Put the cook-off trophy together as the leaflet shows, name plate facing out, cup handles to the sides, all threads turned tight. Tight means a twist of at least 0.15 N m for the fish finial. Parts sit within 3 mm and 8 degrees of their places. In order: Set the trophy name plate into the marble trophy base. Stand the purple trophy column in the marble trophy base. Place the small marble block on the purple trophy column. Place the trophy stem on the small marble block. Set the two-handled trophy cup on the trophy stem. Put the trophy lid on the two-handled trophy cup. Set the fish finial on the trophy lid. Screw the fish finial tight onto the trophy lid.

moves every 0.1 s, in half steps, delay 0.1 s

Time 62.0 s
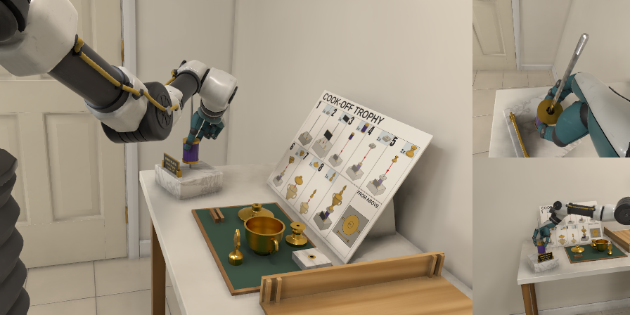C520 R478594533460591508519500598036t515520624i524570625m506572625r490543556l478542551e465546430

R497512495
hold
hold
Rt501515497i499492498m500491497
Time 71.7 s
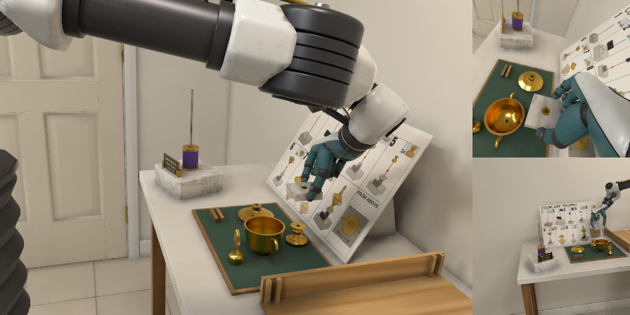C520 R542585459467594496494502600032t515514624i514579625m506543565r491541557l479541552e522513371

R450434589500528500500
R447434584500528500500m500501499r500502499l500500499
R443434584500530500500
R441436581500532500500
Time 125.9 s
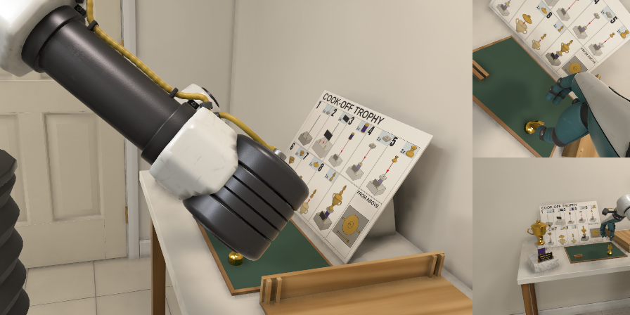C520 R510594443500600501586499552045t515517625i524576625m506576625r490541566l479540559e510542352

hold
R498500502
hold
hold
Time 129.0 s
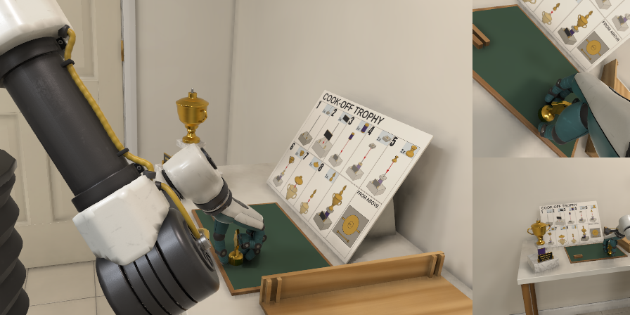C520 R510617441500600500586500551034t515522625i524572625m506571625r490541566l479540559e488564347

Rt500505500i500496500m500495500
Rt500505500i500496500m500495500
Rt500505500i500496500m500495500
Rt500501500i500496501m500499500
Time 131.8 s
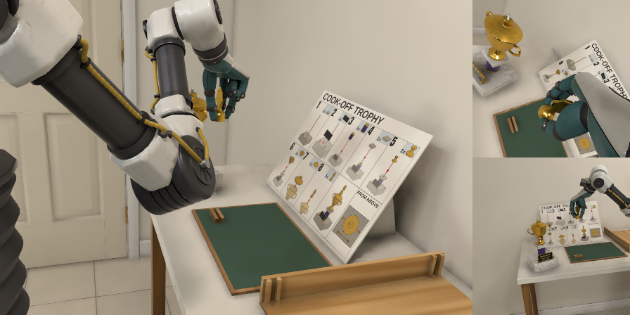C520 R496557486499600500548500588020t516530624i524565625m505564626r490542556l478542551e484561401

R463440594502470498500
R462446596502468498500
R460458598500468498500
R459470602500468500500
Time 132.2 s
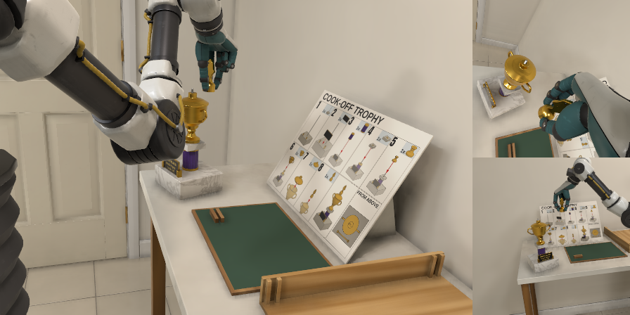C520 R489546506499600500528500596020t516530624i524565625m505564626r490542556l478542551e471552422

R457488601502468500500t499517495r500501500l500500499
R460508600502470498500
R463520584502474498500
R471522565502480498500
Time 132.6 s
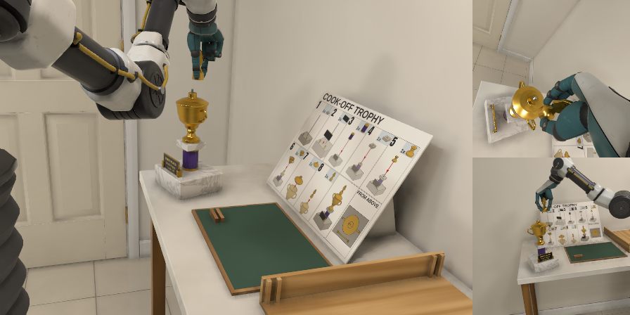C520 R481545526500600499506501600020t515530624i524565625m505565626r490543556l478542551e461539436

R483516539502488500500
R492508517
hold
hold
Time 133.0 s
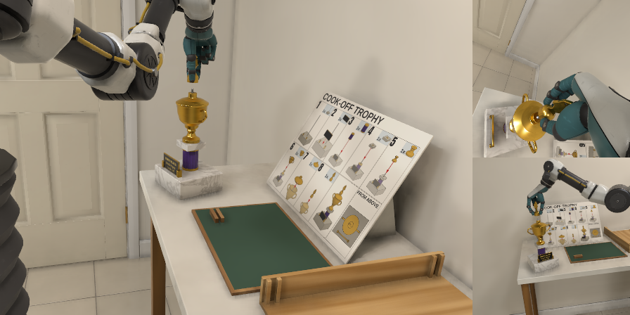C520 R478548534500600499498501600020t515530624i524565625m505565626r490543556l478542551e458532441

hold
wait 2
R499496496
R499496494
hold
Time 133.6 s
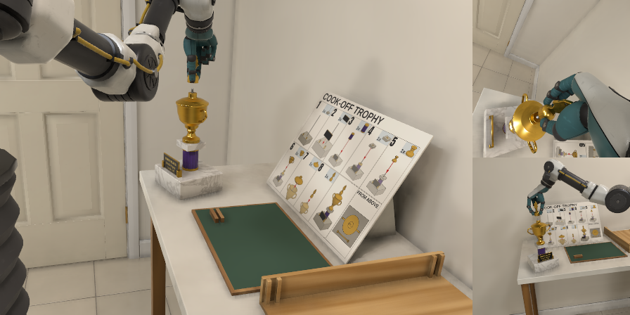C520 R478548534500600500499500600020t515530624i524565625m505565626r490543556l478542551e458532441

hold
hold
hold
R497502495
R497506495
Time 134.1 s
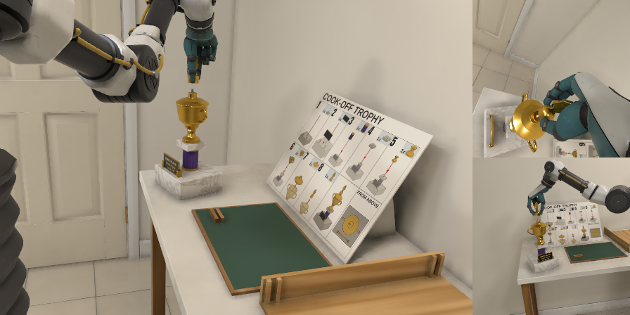C520 R479548533500600500499500600020t515530624i524565625m505565626r490543556l478542551e458533440

R497508495500500498500
R497506495
R495504497
R497502497
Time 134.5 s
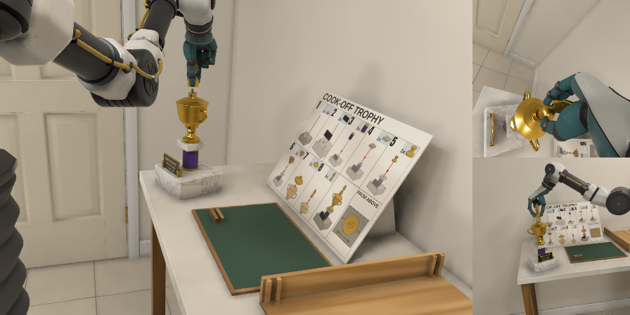C520 R478551533500600500499500600020t515530624i524565625m505565626r490543556l478542551e458534440

R497502497
R498504498
R498502498
R498502498i498491497m501490496
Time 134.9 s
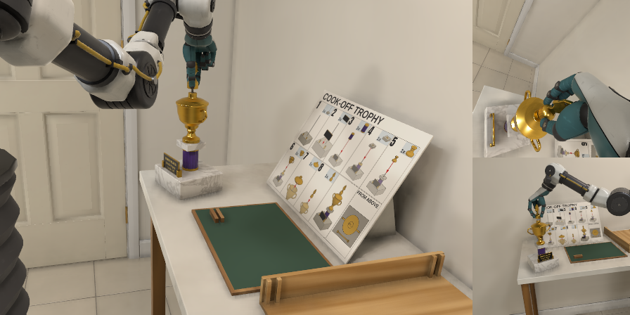C520 R478552533500600500499500600020t515530624i524565625m505565626r490543556l478542551e458535439

R497502497
R497502497
R497502497
R499504496
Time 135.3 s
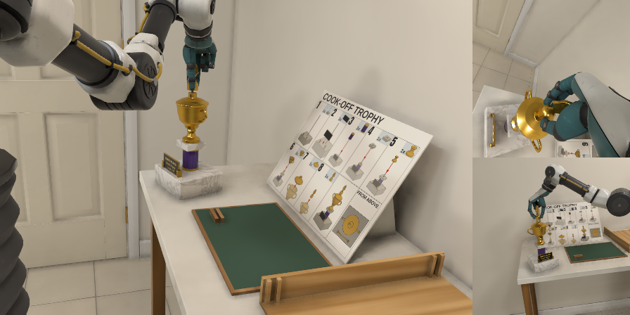C520 R478553533500600500499500600020t514529625i524564625m507564626r490543556l478542551e458536439

R499506496
R499502496
R499494496
hold
hold
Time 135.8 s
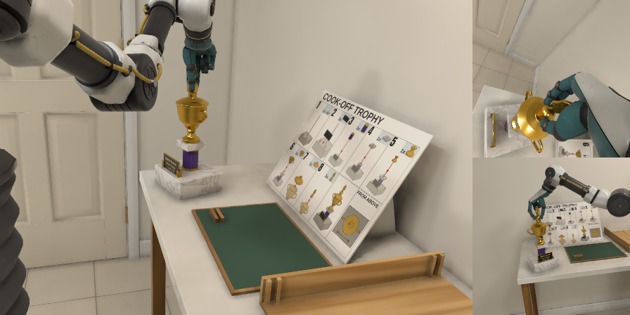C520 R478554533500600500499500600020t514530625i524565625m507565626r490543556l478542551e458536439

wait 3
Rt501510497i499495498m500496498r500500501l500500501
Rt500497500i502503500m498503500r500499502
Rt499495500i503504500m498504500l500499502
Rt496496500i504502500m501504500r500499502l501499502
Rt494498500i505498500m505504500r500500502l501499502
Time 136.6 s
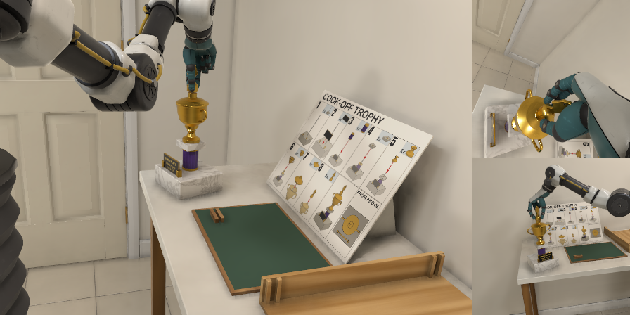C520 R478554533500600500499500600025t514527624i525567625m505567626r490542558l478541552e458536439

Rt492501500i506496500m507503500r500500502
Rt494503500i504495500m506501500r500500502l500500501
Rt499508499i500494499m503497499l500500501
R497496497t505515498i496491499m499491499
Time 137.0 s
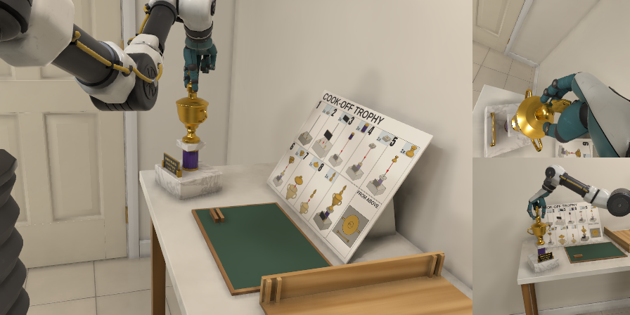C520 R479554533500600500499500600026t507526624i532565625m512571626r490542560l478540554e458536439

Rt508519496i494490498m497488498r500500501
Rt511515497m497488497
Ri495493498l501500501
Rt511515496i494493497m497489496
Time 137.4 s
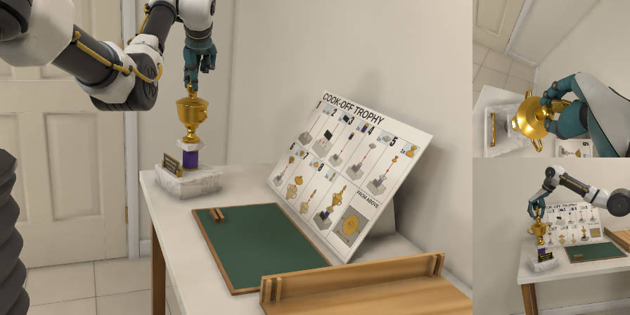C520 R478554533500600500499500600018t508532624i530561625m512567626r490542561l478540555e458536439

Rt510516495i494494497m496489496r500500501
Rt510517494i493493497m495488496
Rt510518494i493493497m494488497
Ri493492497m495487497
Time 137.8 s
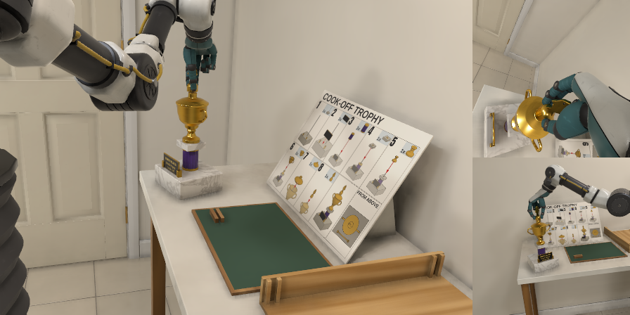C520 R479554533500600500499500600020t513530625i526565625m510566626r490542562l479540555e458536439

Rt507519494i494491497m496487497
Rt505519494i496490497
Rt503500500i498500500m497498500
Rt502497500i500503500m496502500
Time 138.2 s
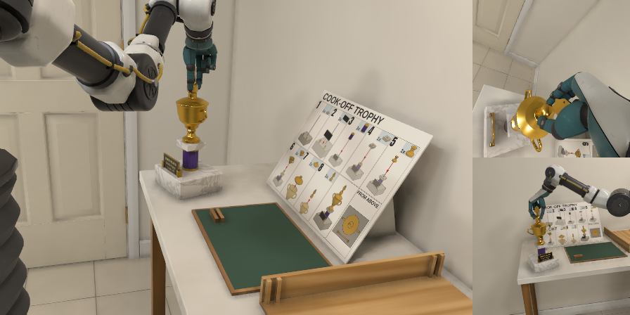C520 R479554533500600500499500600018t521531625i517567625m502561626r490542562l479540555e458536439

Rt501495500i501504500m497503500
Rt497496500i504502500m500505500
Rt491497500i509499500m506507500
Rt485499500i512495500m511508500
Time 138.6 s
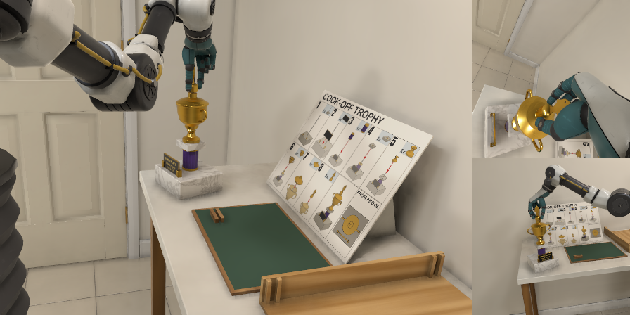C520 R478554533500600500499500600026t522527625i518571625m499563626r490542562l479540555e458536439

Rt485501500i512493500m512506500
Rt492505499i506492499m508501499
Rt501513498i499491498m503494498
Rt507519497i494489498m499489498
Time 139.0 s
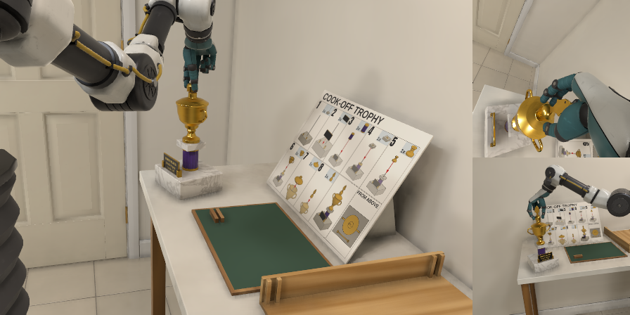C520 R478554533500600500499500600026t506527625i532564625m512571626r490542562l479540555e458536439

Rt511516497i494492498m497487497
hold
Rt510515496i495493498
Rt510516495i494493497m496489496
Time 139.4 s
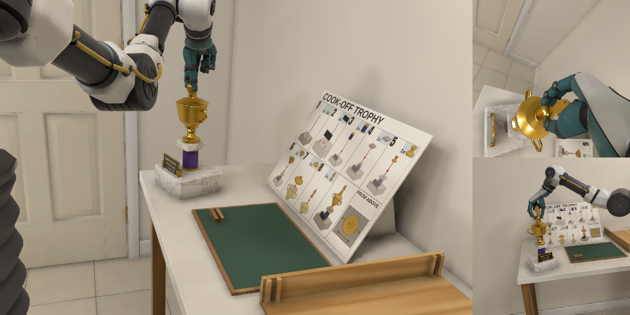C520 R478554533500600500499500600018t510531625i529561625m512567625r490542562l479540555e458536439

Ri493493497m495489496
Rt509517494i493493497m494488497
Rt509518494i493492497m495487497
Ri494491497
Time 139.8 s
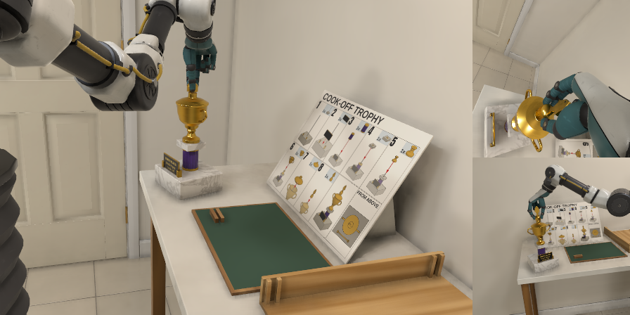C520 R478554533500600500499500600020t515530625i524565626m507565625r490542562l479540555e458536439

Rt506519494m498488497
Rt502500500i497500500m497497500
Rt502498500i498502500m496500500
Rt502496500i499504500m496503500
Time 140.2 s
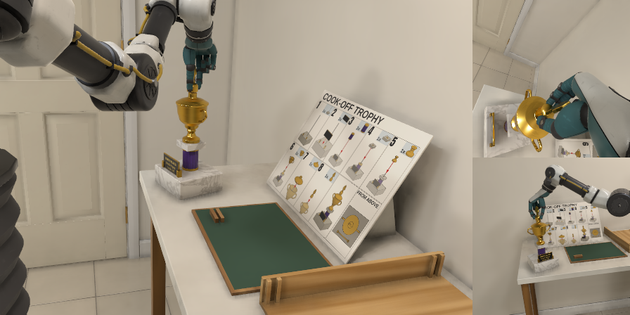C520 R479554533500600500499500600019t522530625i518567626m502561626r490542562l479540555e458536439

Rt500496499i502503499m498503499
Rt494496499i507500499m503506499
Rt487498500i512496500m509507500
Rt484501500i513493500m513507500
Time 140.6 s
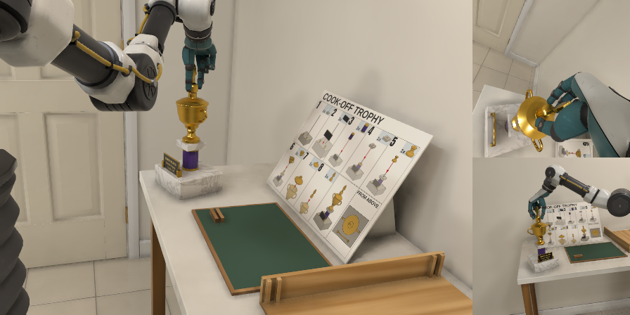C520 R478554533500600500499500600027t522526624i519571625m499564625r490542562l479540555e458536439

R498496498t489504500i509493500m511503500
Rt497510499i502492499m505497499
Rt504517497i496490498m500491498
Rt507519496i493489498m498488498
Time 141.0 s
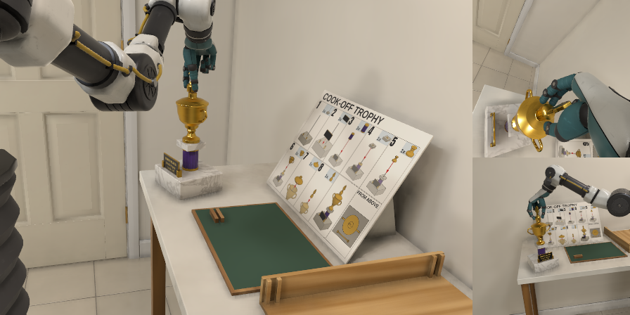C520 R478554533500600500499500600022t507529624i532563625m513570625r490542562l479540555e458536439

Rt510515497i494493498m497488497
hold
Rt511515496i495494498m496489497
Rt510516495i494494497m496489497
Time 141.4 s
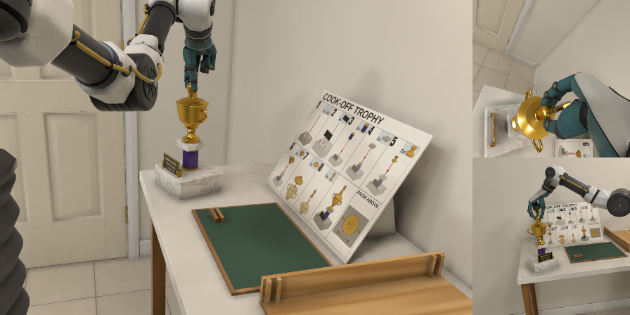C520 R478554533500600500499500600018t510531625i529561625m512567626r490542562l479540555e458536439

Rt509517494i493493497m495488497
Rt508518494i493493497m495488497
Rt507518494i494492497m496488497
Ri495491497m497488496
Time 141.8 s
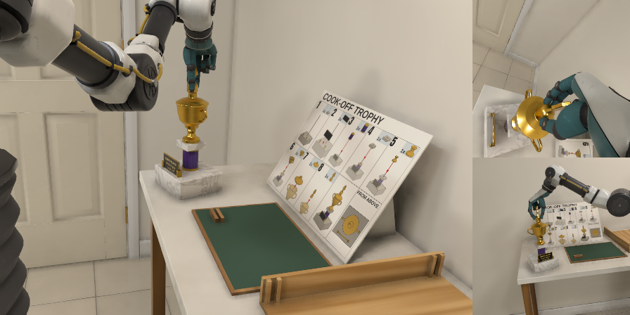C520 R479554533500600500499500600019t517530625i523566626m507564626r490542562l479540555e458536439

Rt504519494i496490497m498488496
Rt502499500i497501500m497499500
Rt501496500i499504500m496502500
Rt500495500m497504500
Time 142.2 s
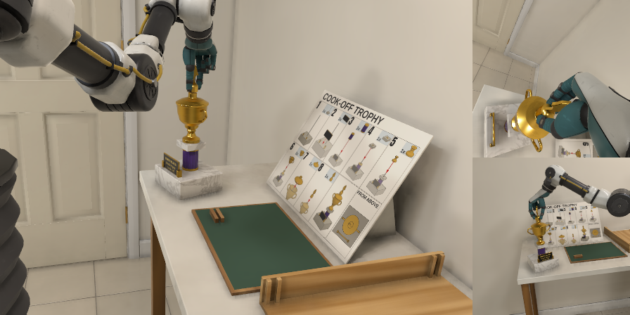C520 R478554533500600500499500600017t523531625i517567625m501560625r490542562l479540555e458536439

Rt496495500i505502500m501505500
Rt490497500i510498500m507507500
Rt485500500i513494500m512507500
Rt486502500i511493500m512506500
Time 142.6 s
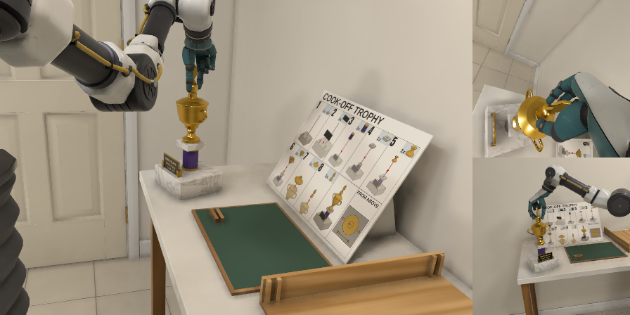C520 R478554533500600500499500600028t519526625i522571626m501566626r490542562l479540555e458536439

Rt493507499i505493499m507500499
Rt502514498i498491498m502493499
Rt507519496i494489497m498488498
Rt511515497i494492498m497488497
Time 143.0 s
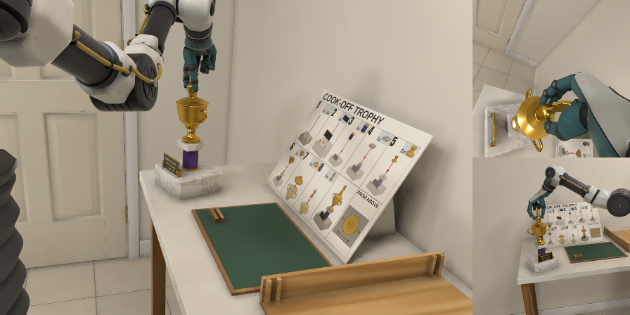C520 R478554533500600500499500600019t507531624i531562625m513569625r490542562l479540555e458536439

hold
Rt510515496i495493498m497489496
Rt509516495i494493497m496489496
Rt509517494i493493497m495488496
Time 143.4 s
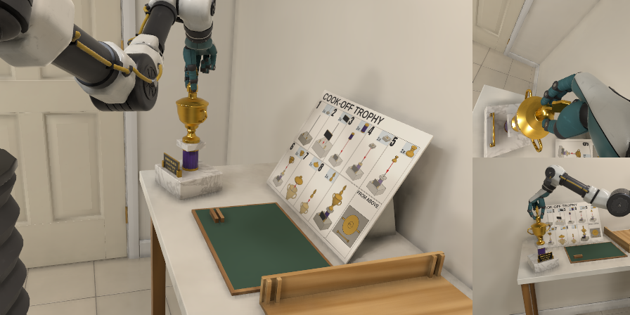C520 R478554533500600500499500600019t511531625i529562625m512567625r490542562l479540555e458536439

Rt509517494i493493497m495488497
Rt508518494i493492497m495488497
Ri494491497m496488497
Rt504519494m498488497
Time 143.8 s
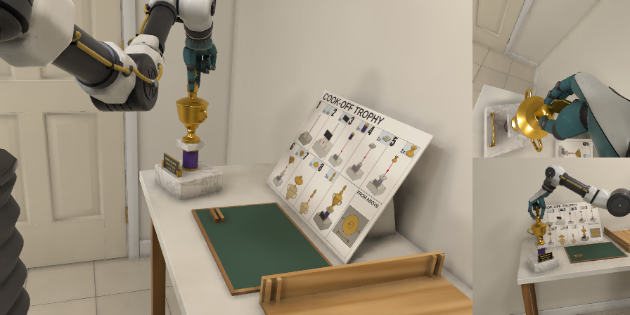C520 R479554533500600500499500600019t518530625i522566625m506563626r490542562l479540555e458536439

Rt501500500i497500500m498498500
Rt501497500i499503500m497501500
Rt501495500i500504500m496503500
Rt498496500i503502500m498504500
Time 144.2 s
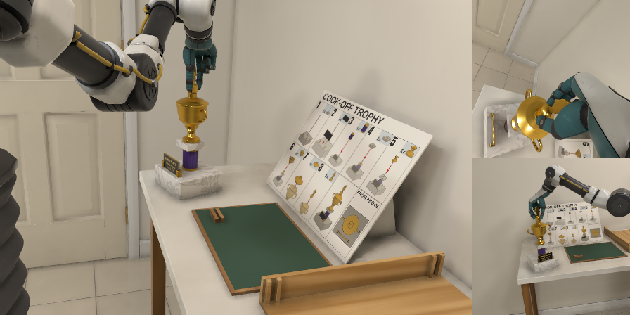C520 R478554533500600500499500600020t522530625i517569626m501561626r490542562l479540555e458536439

Rt492496500i508500500m504506500
Rt486499500i512496500m510508500
Rt485501500i512493500m513507500
Rt491504499i507492499m510502499
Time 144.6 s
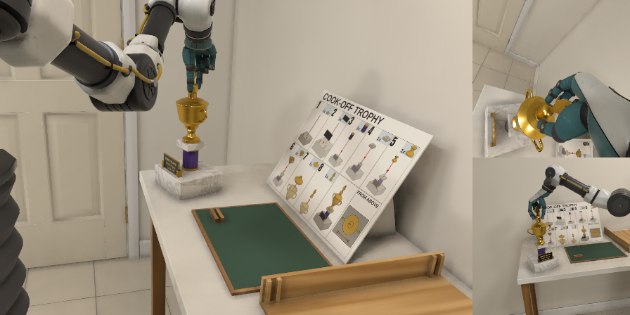C520 R478554533500600500499500600028t515525625i525570626m503568626r490542562l479540555e458536439

Rt499511499i500491499m504495499
Rt506518497i495490498m499489498
Rt507519496i494490498m498488498
Rt510515497i495493498m497488497
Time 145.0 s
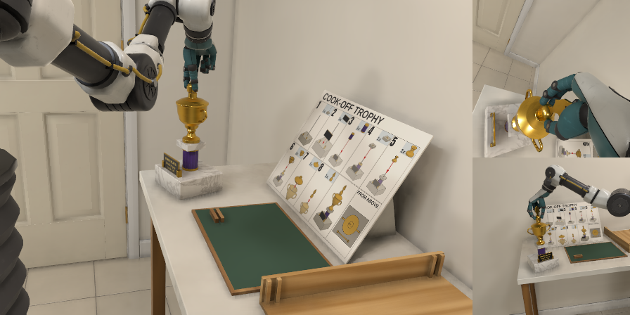C520 R478554533500600500499500600018t507531624i530561625m513568625r490542562l479540555e458536439

Rt511515496i495493497
Ri494493497m496488496
Rt510517494i494494497m495488496
Rt510517494i493493497m494488496
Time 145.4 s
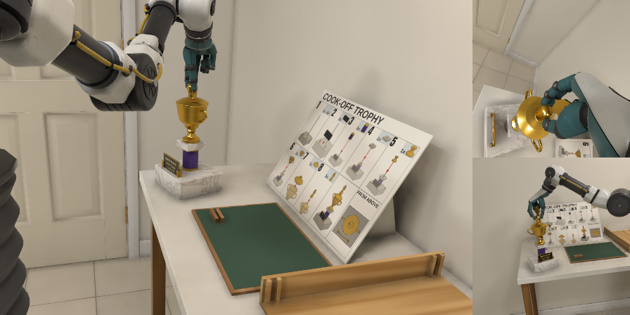C520 R478554533500600500499500600019t511530625i528563625m512567626r490542562l479540555e458536439

Rt509518494i493492497m494487496
Rt507519494i494491497m496487496
Rt505519494i495490497m498488497
Rm499489497
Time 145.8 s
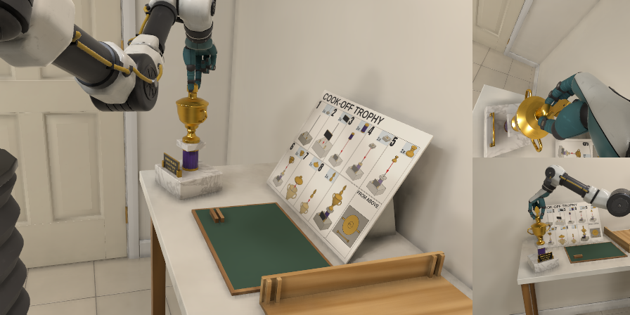C520 R479554533500600500499500600019t520530625i520567626m504563625r490542562l479540555e458536439

Rt501498500i498501500m497499500
Rt501495500i500504500m496502500
Rt499495500i502504500m497504500
Rt495495500i506501500m501506500
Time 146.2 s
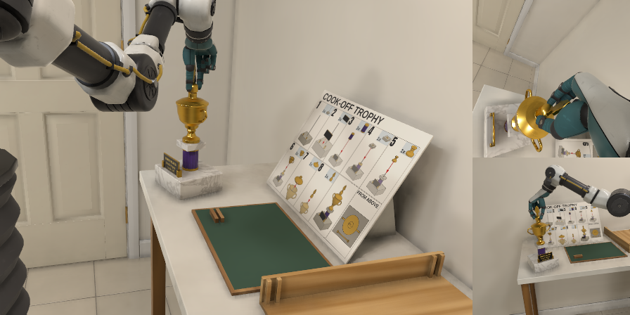C520 R478554533500600500499500600021t523529625i517569626m500561626r490542562l479540555e458536439

Rt488498500i511497500m508508500
Rt484500500i513493500m513507500
Rt487503500i510493500m512504500
Rt495508499i503492499m506498499
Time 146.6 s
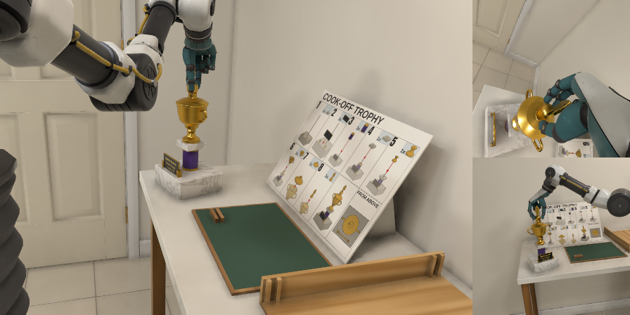C520 R478554533500600500499500600028t512525625i528568626m506569626r490542562l479540555e458536439

Rt504515497i497491498m501492498
Rt508519496i494489497m498488497
Rt511515497i494492498m497488497
Ri495493498
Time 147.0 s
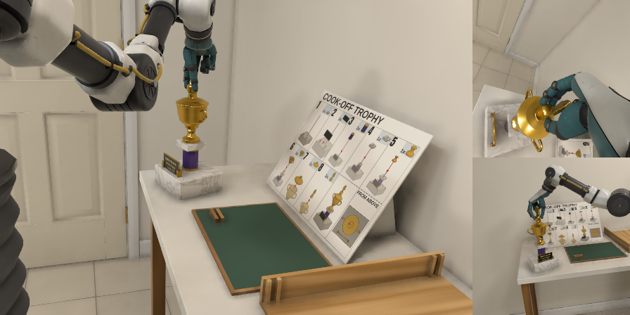C520 R478554533500600500499500600018t508532624i530561625m513568625r490542562l479540555e458536439

Rt510515496i495494498m496489497
Rt510516495i494493497m495489496
Rt510517494i493493497m495488496
Rt509518494i493493497m495487496
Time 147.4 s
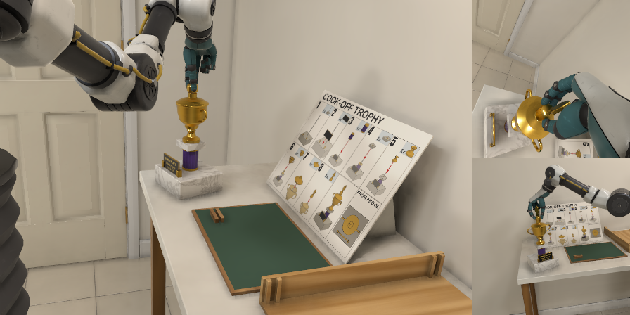C520 R478554533500600500499500600019t512531625i527563626m510567626r490542562l479540555e458536439

Rt508518494i493492497m496487497
Rt507519494i494491497m497487497
Rm498488497
Rt502500500i498500500m497498500
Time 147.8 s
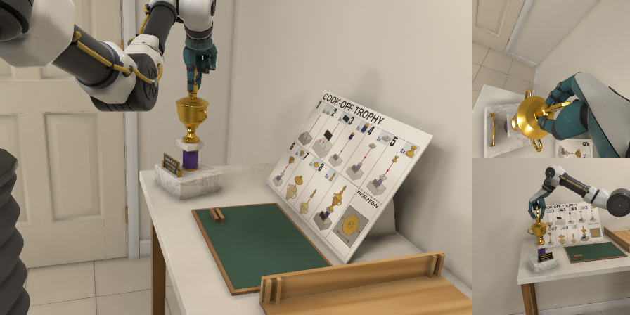C520 R479554533500600500499500600019t520530625i519567626m504562626r490542562l479540555e458536439

Rt501497500i500503500m496501500
Rt501495500i500504500m496503500
Rt497496499i504502499m499504499
Rt491497500i509499500m506507500
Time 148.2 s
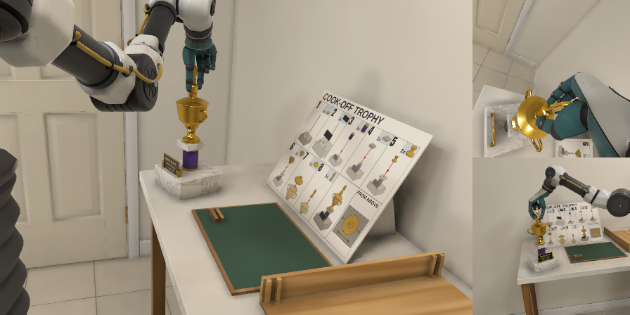C520 R478554533500600500499500600023t523528625i517570626m499562626r490542562l479540555e458536439

Rt485499500i513495500m511508500
Rt485501500i512493500m513506500
Rt492505499i506492499m509501499
R498496498t500513499i499491499m503494499
